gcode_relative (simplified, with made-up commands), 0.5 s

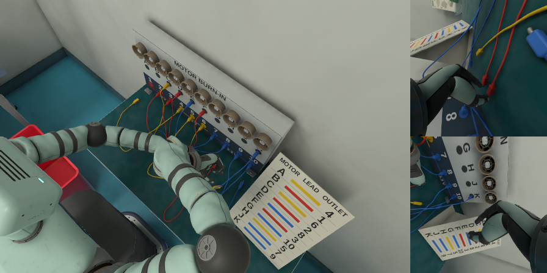R 464 -218 302, -2 -57 -82, 100 -3 0, 12, tips 13 22 104, 13 57 105, 6 36 62. L 566 -104 33, 57 0 -82, 0 100 0, 12, tips 13 -22 105, 13 -57 105, 6 -36 62. Base. Camera 228 -337 1075, 37 27 -89, 65 -76 4

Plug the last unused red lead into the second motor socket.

T1 G91 G1 X-0.1 Y0.3 Z0.1 A0.0 B0.0 C0.0 S12.5
T2 G91 G1 X-0.1 Y-0.4 Z-7.6 A0.0 B0.0 C0.0 S11.8
